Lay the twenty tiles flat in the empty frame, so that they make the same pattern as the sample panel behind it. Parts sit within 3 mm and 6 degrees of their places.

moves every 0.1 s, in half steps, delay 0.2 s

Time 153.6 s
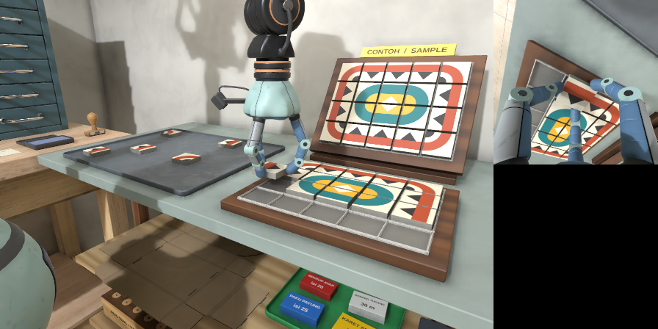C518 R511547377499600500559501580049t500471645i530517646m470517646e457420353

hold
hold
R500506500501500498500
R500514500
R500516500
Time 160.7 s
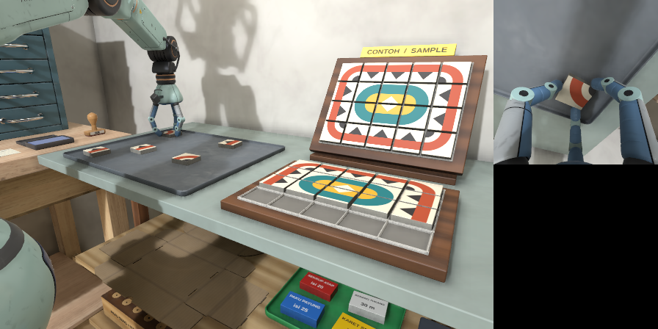C518 R438555494500600501422500563052t500470647i532518647m469518648e425466412

Rt500518492i470484486m530485486
Ri471486487
Rt500517493m529487487
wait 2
R500494500
R501486498
R503468495i470488487m530488487
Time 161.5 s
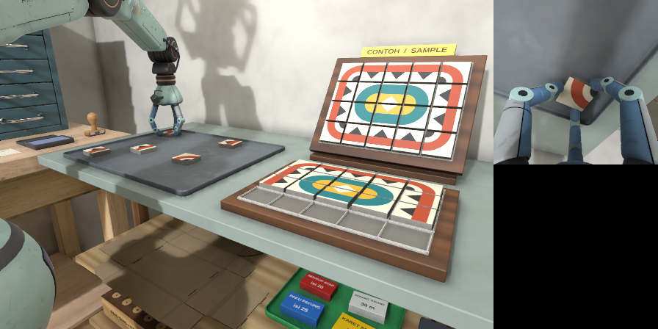C518 R438556494500600500422500563048t500471645i530516646m471515646e425467412

R507452488499502502500
R519450469499508502500
R533456450500514500500
R549468429500520500500
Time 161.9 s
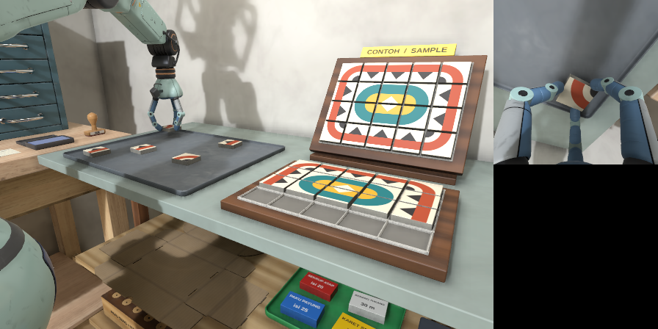C518 R438549493500600500422500563048t500472645i530516646m471516646e426462410

R557480415498522499500
R561490408498524499500
R561496408500524500500
R562500407499524502500i469488487m531489487
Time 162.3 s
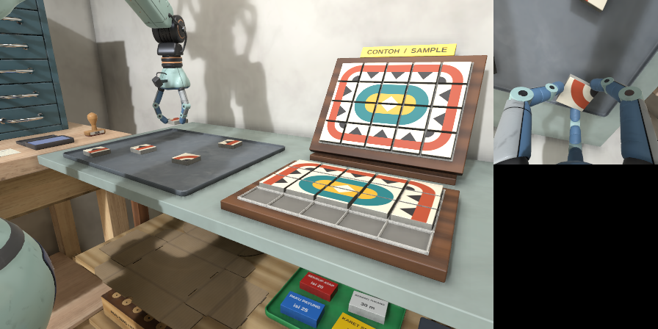C518 R448542479500600500432500573048t500472645i530516646m471516646e430445401

R561500408497524501500
R559500407498524499500
R559500407498526499500
R562500407498526499500
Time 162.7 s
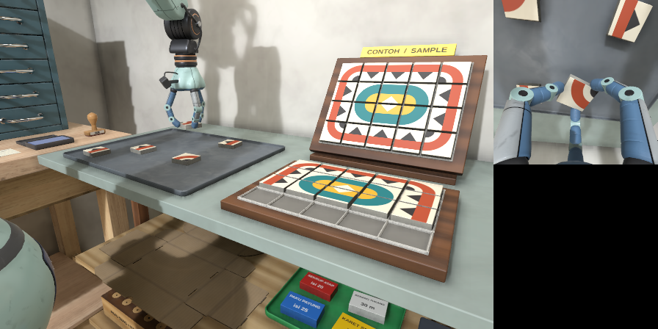C518 R460542462499600501444499583048t500472645i530516646m471516646e436434389

R562500407500524500500
R561498408500524500500t500515494i468488486m531488486
R562498407497524501500
R562500407497524501500
